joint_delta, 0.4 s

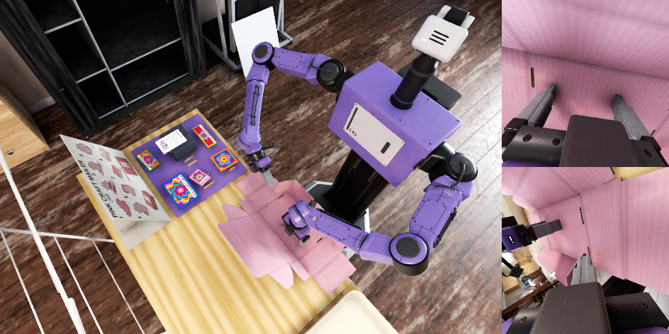R joints 51 75 97 116 -51 -48 28, 387 -171 862, 2 73 -68, -1 -68 -73, 0. L joints 86 21 65 96 -77 -76 100, 439 34 815, 1 0 -100, 0 -100 0, 94. Torso joints 787. Base. Camera 820 219 2000, -32 -38 -87, -79 62 2

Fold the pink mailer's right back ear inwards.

R529365570200645291443500 L491497496493491506493501 B500500500
